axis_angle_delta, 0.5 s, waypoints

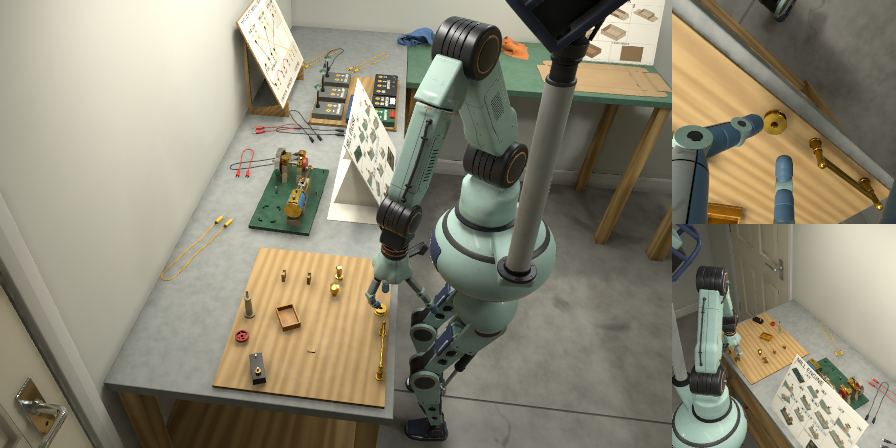R 220 281 926, 0 1 -100, -20 98 1, 100, tips 0 -30 146, 98 56 127, -26 15 146. Base. Camera 266 1120 1853, 8 -76 -65, -99 -12 3

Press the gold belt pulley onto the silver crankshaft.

position: 0.1 -0.1 -3.0; rotation: 0.86 0.51 -0.07 0.1; gripper: 9.9; thumb: 0.0 0.0 0.0; index: 0.0 0.0 0.0; middle: 0.0 0.0 0.0
base: 0.0 0.0 0.0
